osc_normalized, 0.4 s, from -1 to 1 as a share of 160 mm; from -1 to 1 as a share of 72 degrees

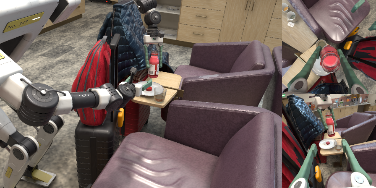R 601 251 768, -2 98 -18, 100 3 5, 90. L 614 448 781, 22 -32 -92, -83 -56 0, 54. Camera 958 -860 1361, -26 83 -49, 94 33 6

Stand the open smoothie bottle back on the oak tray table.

[0.003, -0.042, -0.003, 0.000, 0.000, 0.000, -0.45, 0.085, 0.542, -0.197, 0.012, 0.011, 0.046, 0.28]
